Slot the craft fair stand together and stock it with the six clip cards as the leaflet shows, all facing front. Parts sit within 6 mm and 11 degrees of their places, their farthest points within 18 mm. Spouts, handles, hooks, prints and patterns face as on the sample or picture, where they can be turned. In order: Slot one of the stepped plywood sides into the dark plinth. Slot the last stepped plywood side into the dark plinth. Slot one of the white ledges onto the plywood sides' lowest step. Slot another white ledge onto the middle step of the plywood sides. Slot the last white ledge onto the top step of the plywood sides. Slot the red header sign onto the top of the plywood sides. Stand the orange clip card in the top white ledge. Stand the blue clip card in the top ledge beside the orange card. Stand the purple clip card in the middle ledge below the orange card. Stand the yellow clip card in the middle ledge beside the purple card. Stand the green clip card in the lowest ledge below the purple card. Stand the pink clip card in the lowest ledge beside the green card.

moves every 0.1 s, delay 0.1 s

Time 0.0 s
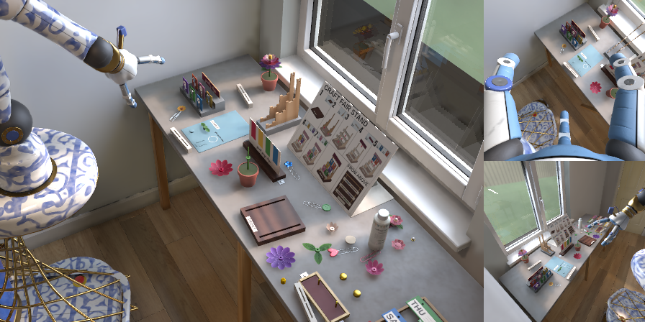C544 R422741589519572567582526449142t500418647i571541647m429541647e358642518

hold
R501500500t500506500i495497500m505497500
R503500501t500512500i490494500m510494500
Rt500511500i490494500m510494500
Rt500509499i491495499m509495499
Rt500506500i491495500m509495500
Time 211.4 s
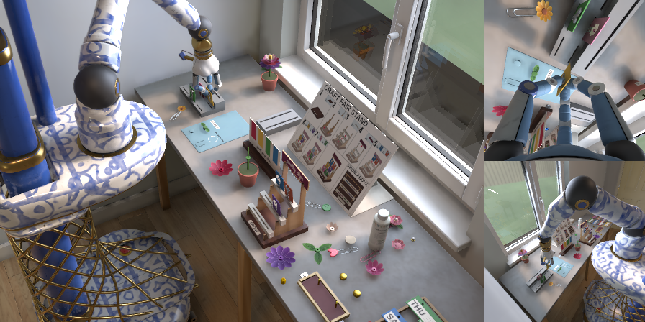C544 R468803655509599508587488547003t500488647i505505645m493505644e415681624

R501477449504501496500i498496498m502497498e511460462
R503479448503501496500t500506497i498497498m502497499
R505481448502500497500
R507483447501500497500m502498499
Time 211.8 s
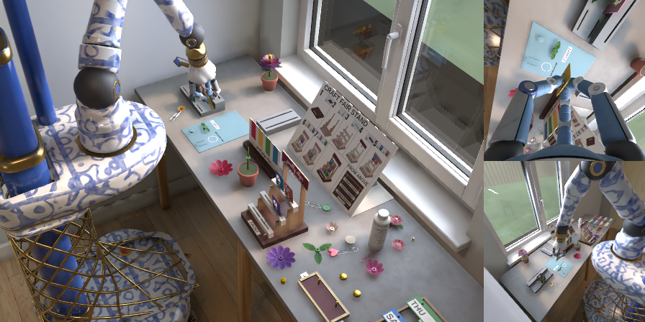C544 R468793633516598515586479546004t500488647i506505645m493506645e421662606

R509487446500501498500i498497499
R510490447499501498500t500505498
R513493447498501499500
R515496447497501499500e510494475
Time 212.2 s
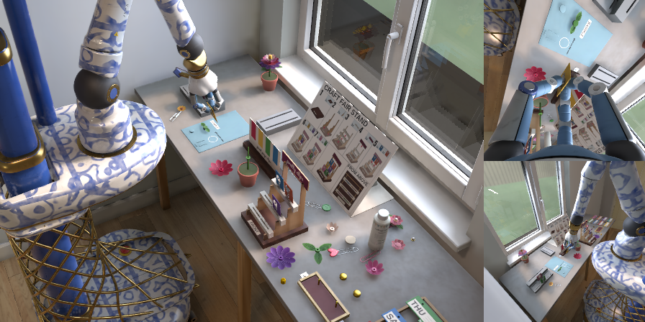C544 R472787610520597516586475545004t500488647i506506645m493506645e430652586

R517499448496501500500e510498483
R519501449495501500500e512501487
R522502448495501501500
R524502449496501502500
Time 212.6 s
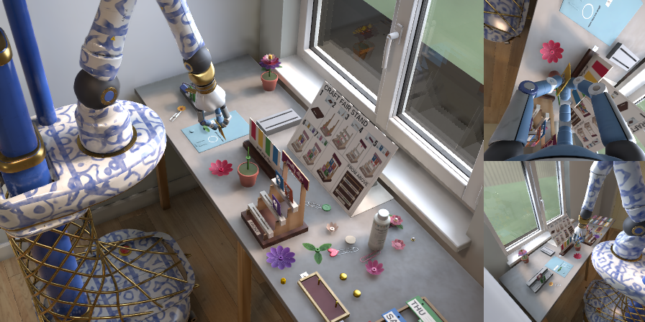C544 R480785588521597511586477545004t500488647i506506645m493506645e434650576

R526502451496501502500
R528502452496501502500
R530503453497501503500
R531503454498501503500e529516499
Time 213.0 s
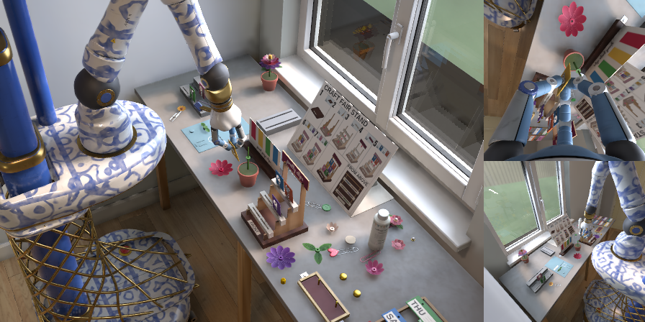C544 R491786566518598506587482545004t500488647i506506645m493506645e443653572

R533503455498500504500e530519499
R533504457498500504500e532522495
R532509460498501504500e533525492
R529513467499501503500e531526492
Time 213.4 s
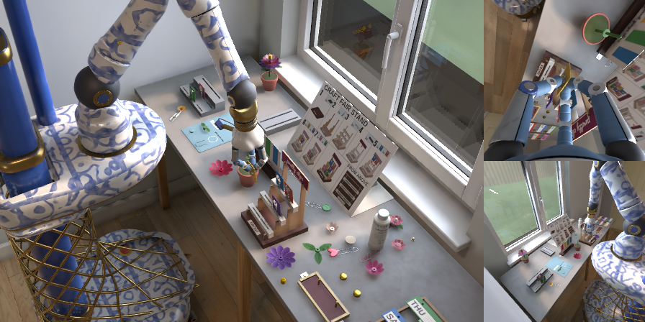C544 R505788546511599503588488545004t500488647i506506645m493506645e456661571

R519517482
R509517495500500500500
R503511500
hold
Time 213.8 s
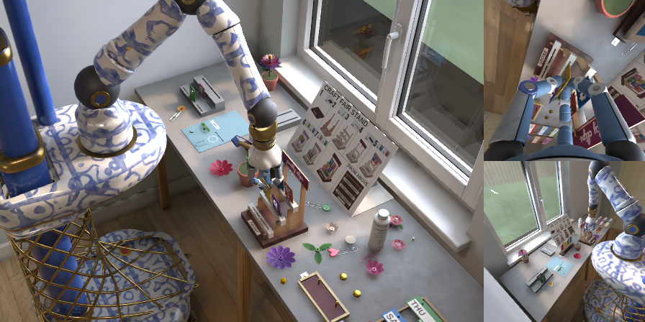C544 R513795537508600503589492545004t500488647i506506645m493506645e467671568

hold
hold
hold
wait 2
R499501501499500500500
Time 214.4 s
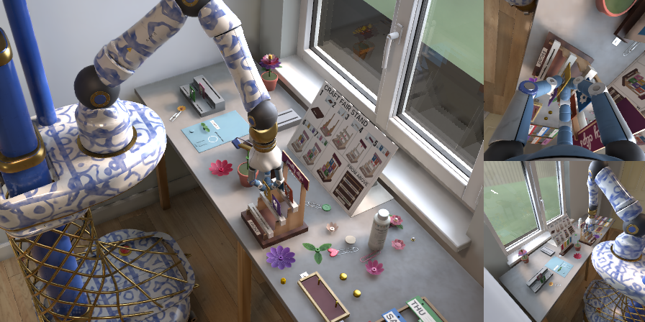C544 R514796537508600503589492545004t500488647i506506645m493506645e467671568

hold
R500501500
R501502499
R502503500
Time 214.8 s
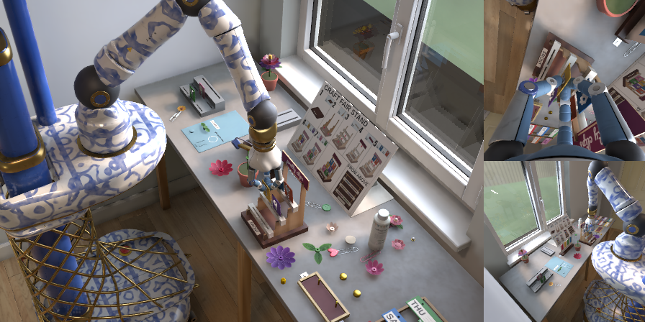C544 R513796537508600502589492545004t500488647i506506645m493506645e467671568

R502503500
R501502500
R500502500
hold
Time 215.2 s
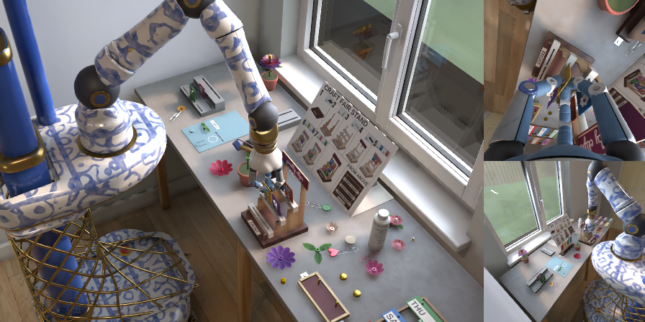C544 R514797537508600502589492545004t500488647i506506645m493506645e468672568

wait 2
R501501501
R502503501
R502504501
R502504500
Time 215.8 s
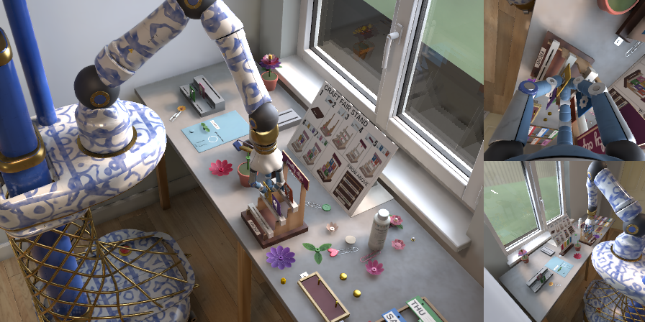C544 R514798538508600502589492545004t500488647i506506645m493506645e469673568

R501502500
hold
hold
Ri499497499m501498499
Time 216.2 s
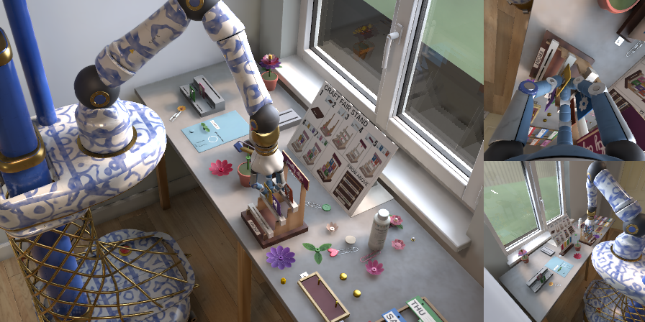C544 R515799538508600502589492545004t500488647i506506645m493506645e469674568

Rt500503498i501498499m499499500
Rt500498499i505501501m496501501
Rt500496499i508502501m493502501
Rt500496500i508503502
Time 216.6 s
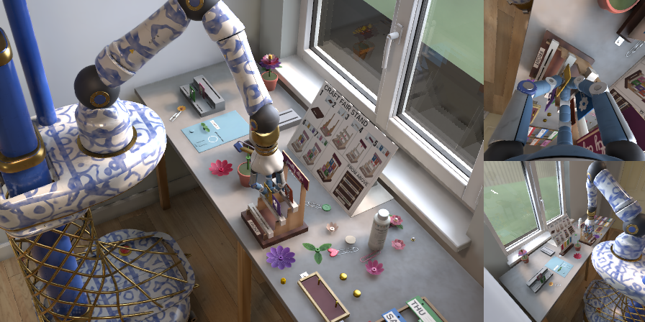C544 R515799538508600502589492545008t500486647i508506646m490507645e469674568

Rt500497500m496502501
Rm498501501
Ri501500500
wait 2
R499490500t500498500i502501500m498501500
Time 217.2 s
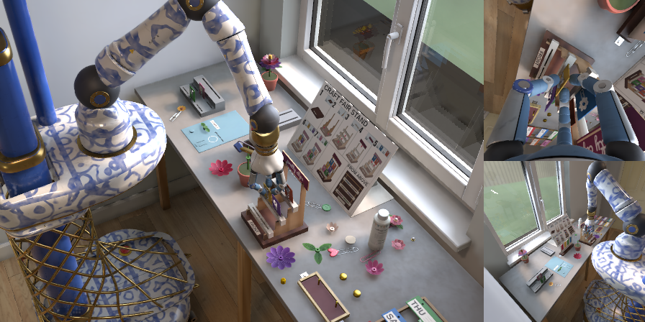C544 R515799538508600502589492545018t500483646i515509647m485509647e469674568

R496481503
R485478513499500497500
R474480523499500495500
R468484532500500496500
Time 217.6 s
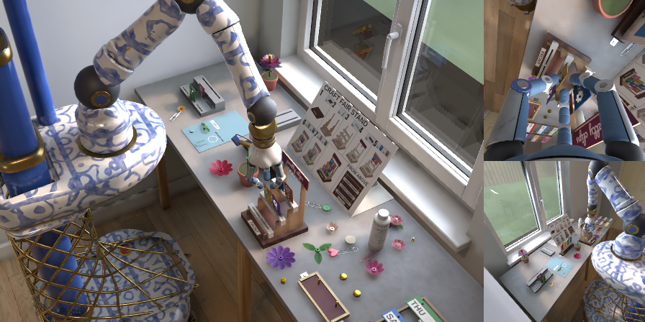C544 R512793540510599501589490545022t500481646i516509647m484509647e464668569

R467488537500499497500
R467491542501499497500e467480513
R468493543e469484514
R471496544501500500500e472489514
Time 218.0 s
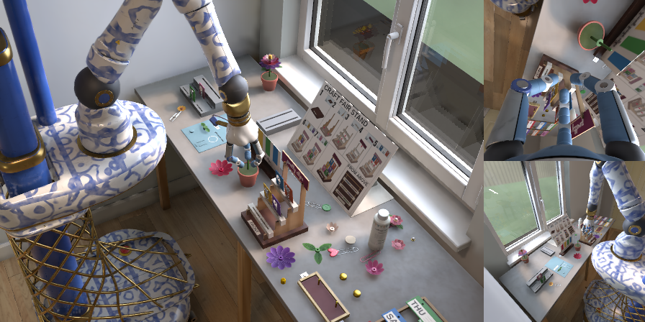C544 R498787555517599501588485545023t500481646i517510647m483510647e449657573

R473497545502500501500e475492515
R473498546502499501500e477494516
R474499546502499501500e478496517
R475500546502499502500e478498518
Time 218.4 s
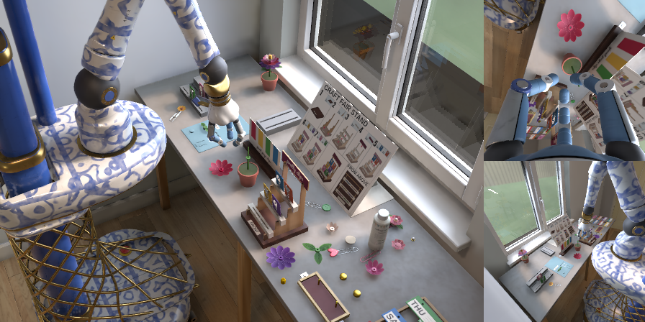C544 R486786575517599503587484546023t500481646i517510647m483510647e437653580

R475500546502499502500e478500518
R476500546503499502500e478501517
R476500546e478502518
R477501547502500501500e479504519
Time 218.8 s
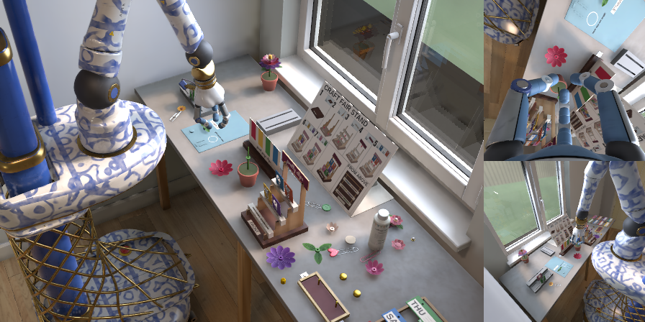C544 R475786595514599507587484546023t500481646i517510647m483510647e427653588

R478502548502499502500e479506521
R480504548
R481506549501499502500
R483508550
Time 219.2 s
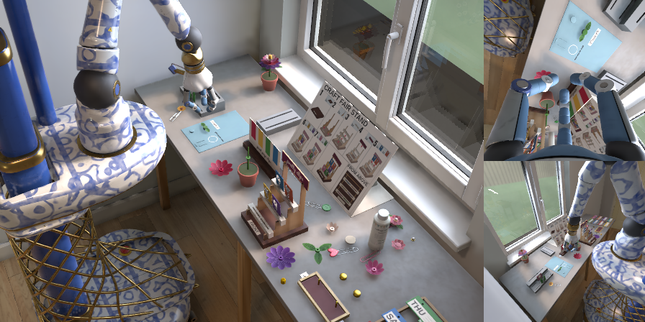C544 R465787616512599509587485546023t500481646i517510647m483510647e417656598

R485509550500500502500
R487511550500500502500
R489513550500500502500e484526529
R491515550499499502500
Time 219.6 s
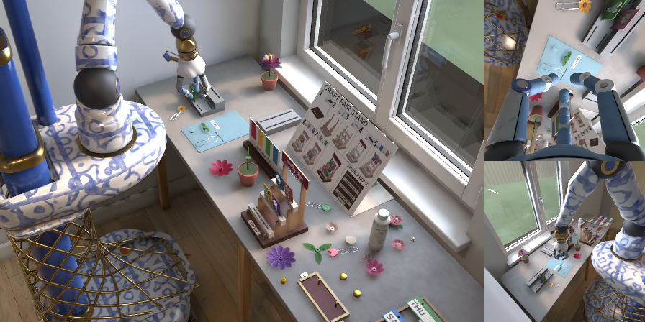C544 R458791638510599508588488547023t500481646i517510647m483510647e409664610

R493516551498499502500
R495517550498500502500
R496519549499500502500
R496521545499500502500
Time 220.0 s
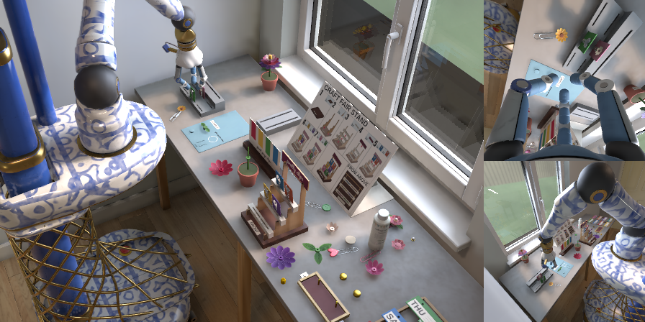C544 R454798660506600504588492548023t500481646i517510647m483510647e404679623

R497522539499500501500
R499522524
R501519508e503518508
R502511501
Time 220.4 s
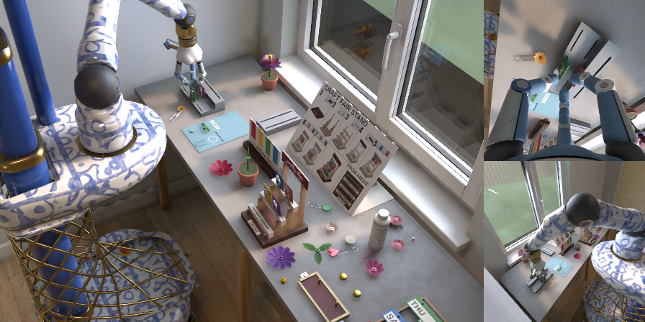C544 R452808676505600501588495548023t500481646i517510647m483510647e404693631

hold
hold
R500500499500500501500
hold
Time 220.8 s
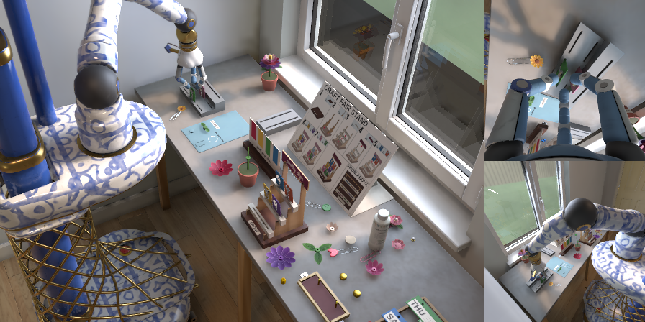C544 R452811676505600502588495548023t500481646i517510647m483510647e404696632

hold
hold
R500505499t500504500i495497500m505497500
R500511499500499501500
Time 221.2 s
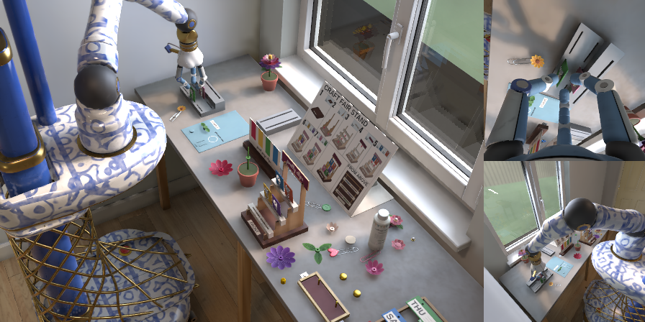C544 R452811676504600502588496548023t500481646i517510647m483510647e405696632

R500514499t500504501i495497500m505497500
R500512499t500504500i495497499m505497499
R500507500t500505500i495497500m505497500
R500502500i495497500m505497500
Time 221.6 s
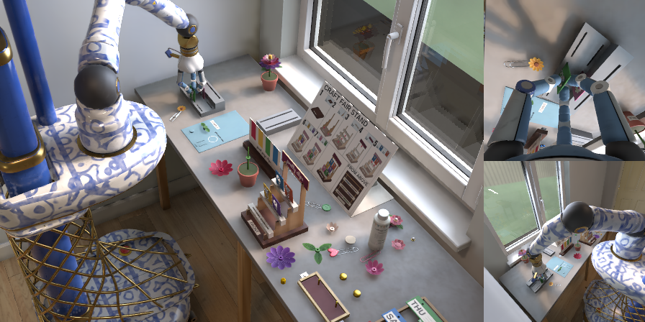C544 R452816675503600502587496549011t500486647i511506647m489506647e407699633

Rt500503498i498498498m502498498
Rt500507496i493495494m507495494
Rt500511494i488492491m511492491
Rt500512494i488492492m511492492
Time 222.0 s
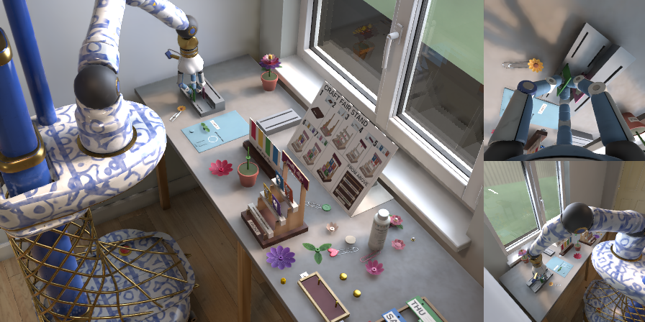C544 R452816676503600502587496549005t500487647i507505646m493505646e407699633

Rm512492493
hold
hold
R500499500
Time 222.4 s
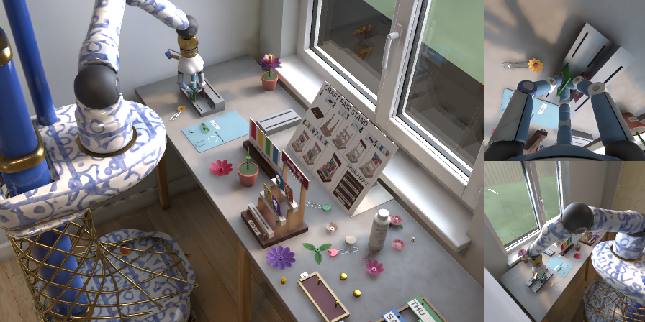C544 R452816676503600502587496549002t500488646i506505645m494504645e407699633

R500498500
R500497500
R500496500
R500495500
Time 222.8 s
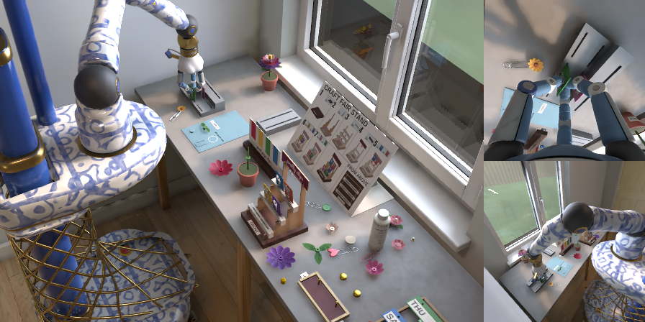C544 R452816676503600502587496549002t500488646i506504645m494504645e407698633

R500494500
R500493500
R500492500
R500493500
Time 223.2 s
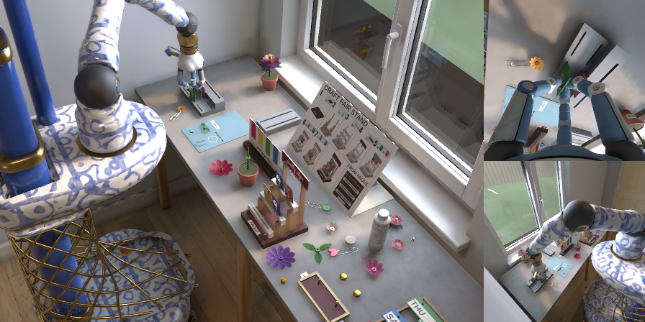C544 R452813676503600502587496549002t500488646i506504645m494504645e406697633

R500495500
hold
R500499499
hold
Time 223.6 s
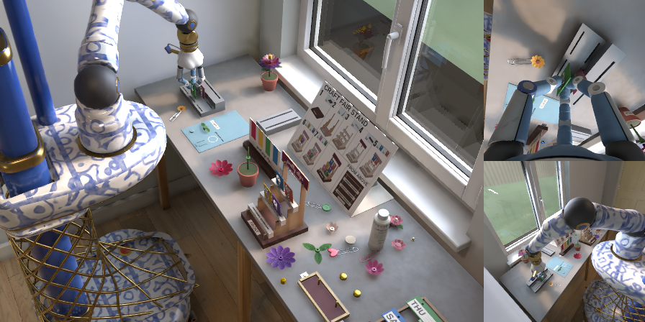C544 R452811676503600502587496549002t500488646i506504645m494504645e406695632

hold
R501495491t500510495i490493494m510493494
R501490480t500509496i493495495m507495495
R502486467t500507497i494495496m506496496
R503485456499501500500i495496497m505496497e499471485
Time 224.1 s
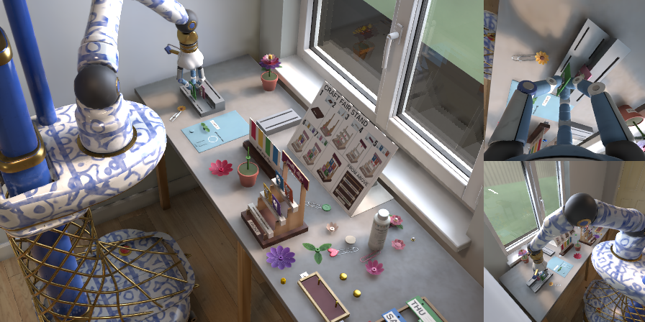C544 R452809671503600503587496549002t500488646i506505645m494505645e406692630

R504484450t500506497i496497497m504497497e501469482
R503483447e505467479
R505484446t500505498i497497498m503497498e509468477
R506485446e511471477
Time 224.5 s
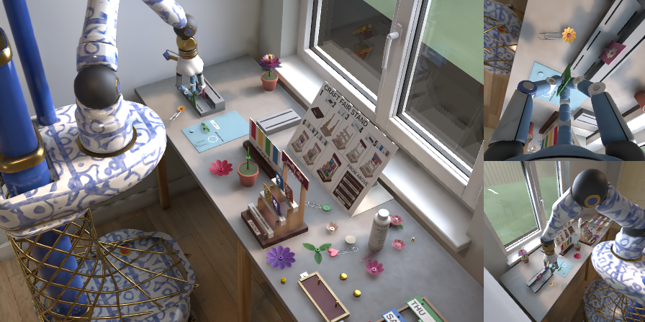C544 R454803651503600502588496548003t500487647i506505645m494505645e407678622

R507487446499500499500
R509489446m503497498
R511490446i498497498
R513492446499501500500
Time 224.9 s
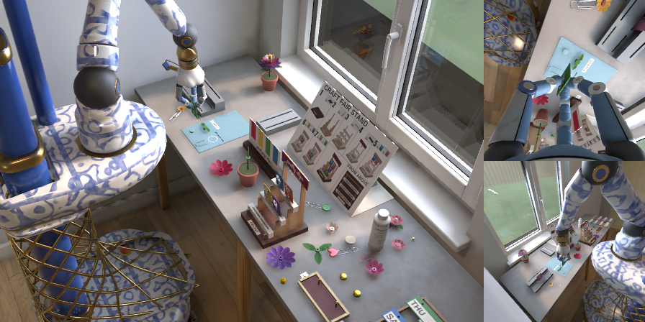C544 R458796625505600502588495548004t500487647i506505645m493505645e417663608

R514494446
R515495447e525488474
R517496448i498497499e526491474
R518498448500501499500e528493474
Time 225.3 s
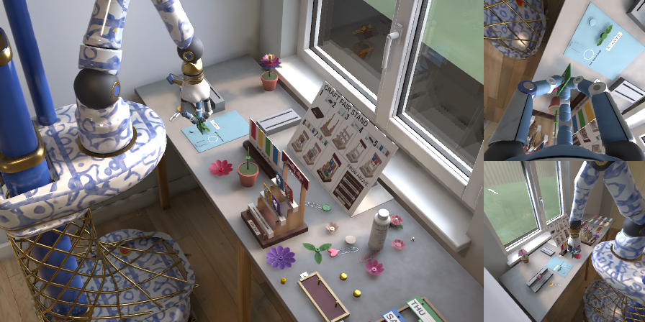C544 R463794605505600502588495547004t500487647i506505645m493505645e425658599

R519500448e529495473
R521500448
R522500449
R523501450m502497499
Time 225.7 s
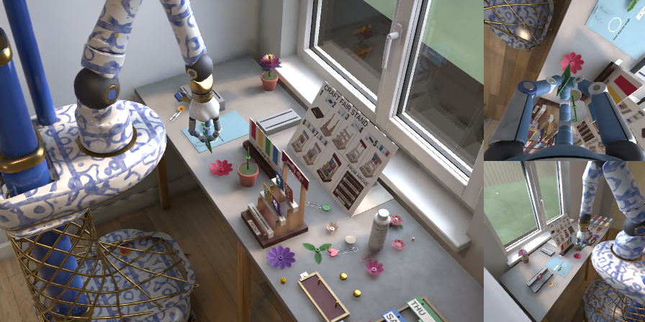C544 R472793582506600503588494546004t500487647i506505645m493505645e438656586

R525502451
R526502452499501499500
R527501453
R528502453e523511481
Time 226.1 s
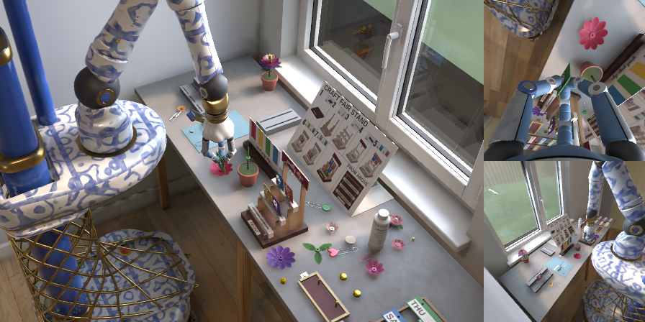C544 R483794561506600502589494546004t500487647i506505645m493505645e449657574

R530502453500500499500e523513483
R532502455
R532502456
R532504457499501499500
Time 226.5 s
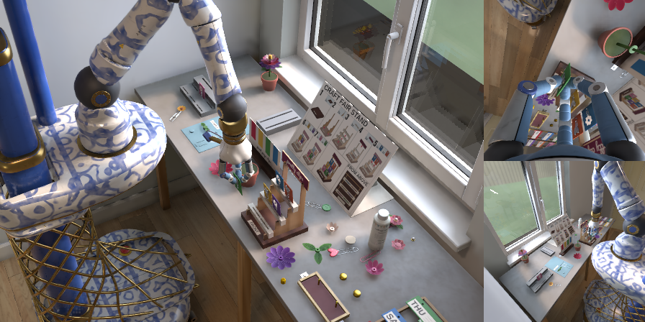C544 R495795540507600502589493546004t500487647i506505645m493505645e459663566

R531508460
R527512467
R518516481500500499500
R508518495
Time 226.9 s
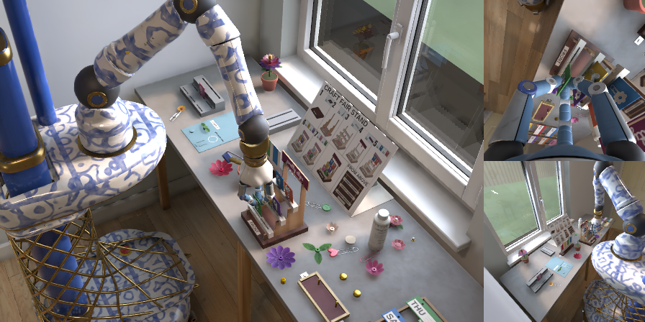C544 R509799522507600502589493545004t500487647i506505645m493505645e471674557

R502512501e506508499
hold
R500500501
hold
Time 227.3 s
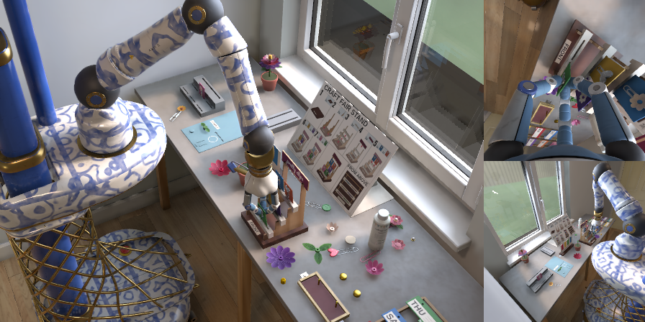C544 R511803522508600502589493545004t500487647i506505645m493505645e473676556

hold
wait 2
R501502500
R502504499501501500500
R502505499
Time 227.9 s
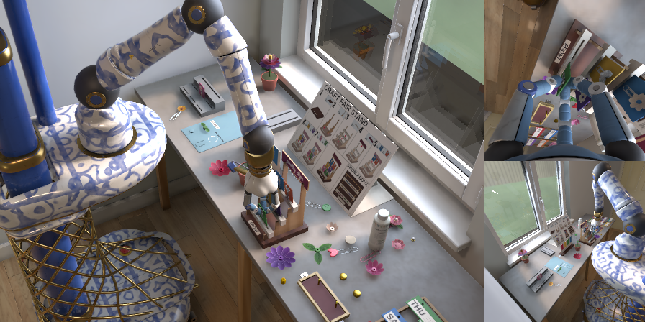C544 R511803522508600502589492545004t500487647i506505645m493505645e473676556

R501503500
R501502500
R501502500
R501503499
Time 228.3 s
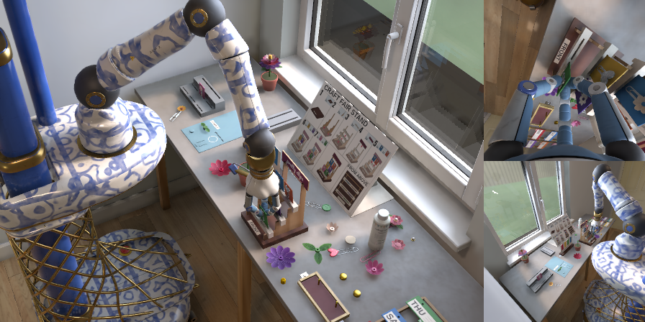C544 R512805522508600502589492544004t500487647i506505645m493505645e474678555

hold
R500501500
hold
hold
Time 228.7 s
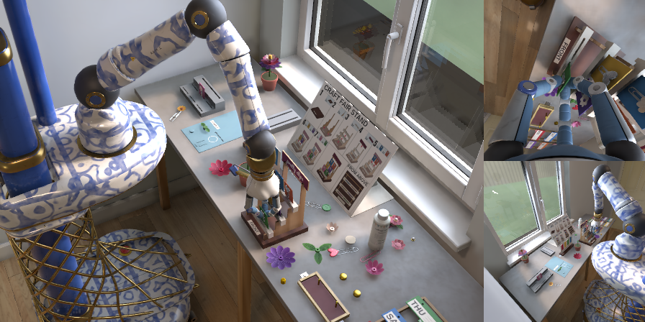C544 R512806522508600502589492544004t500487647i506505645m493505645e474678555

hold
R501502500
R502504501
R502504501
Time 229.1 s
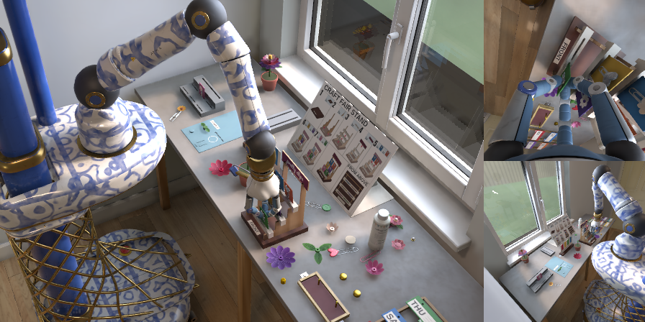C544 R512807522508600502589492544004t500487647i506505645m493505645e474679555

R501503501
hold
hold
R500500500
hold
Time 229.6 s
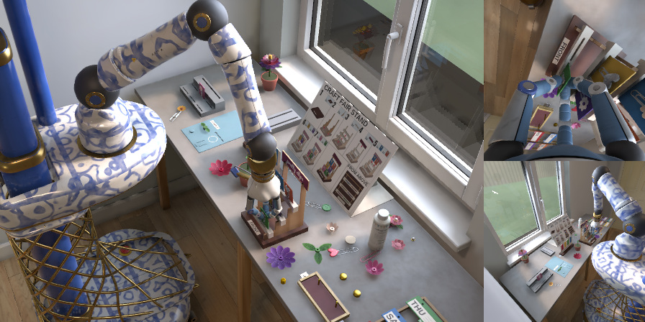C544 R513808522508600502589492544004t500487647i506505645m493505645e475680555

hold
Rt500502499i499499499m501499499
R500499500t500501500i499500500m501500500
Rt500499500i501500500m499500500
Rt500498500i502501500m498501500
Rt500498500i502501500m498501500
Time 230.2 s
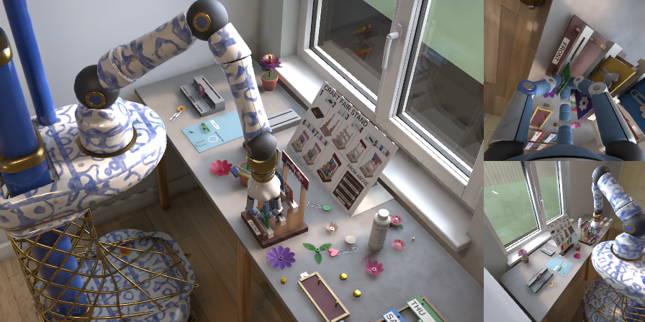C544 R513808522508600502589492544006t500486647i507506646m493506646e475680555

Rt500497500i503501500m497501500
Ri504502500m496502500
Rt500499499i504502500m495502500
Ri504501501m496501501
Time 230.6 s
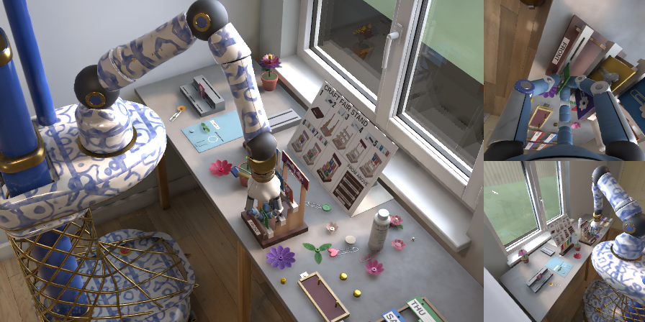C544 R513808522508600502589492544012t500483647i510507645m490507646e475680555

hold
hold
hold
R499490500t500498500i503502500m498501500
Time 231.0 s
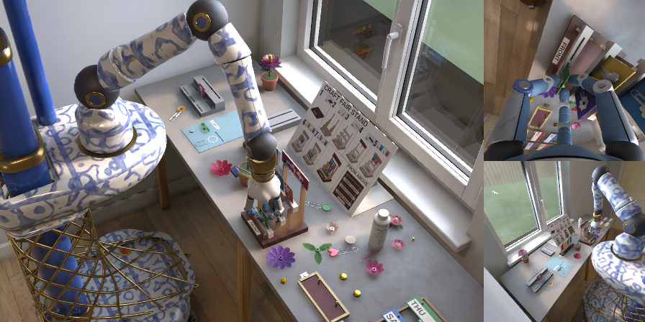C544 R513808522508600502589492544017t500483646i514508646m486508647e475680555

R497480501500500499500
R486479506498500494500i502501500m498501500
R474484514497500490500
R470489528499500492500
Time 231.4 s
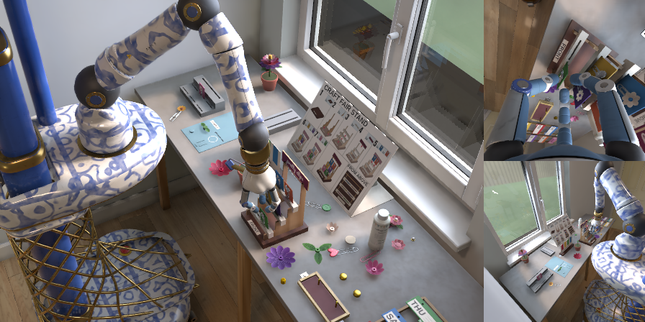C544 R509801524514599501589487544021t500481646i516509646m484509647e470673555

R472494540501500495500e475476491
R475498548502500497500e481483490
R477500548503499499500e485489475
R481501539504499501500e489497455
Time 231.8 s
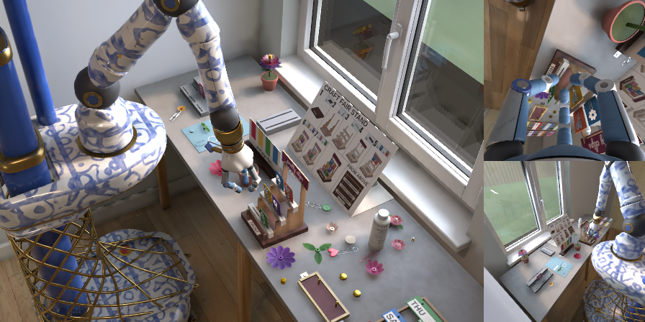C544 R497798542522598501587480544022t500481646i516509646m484509647e459661550

R487500529504499501500e493502458
R492499524e497504475
R492500525503499500500e501504488
R488501533504499500500e503505492
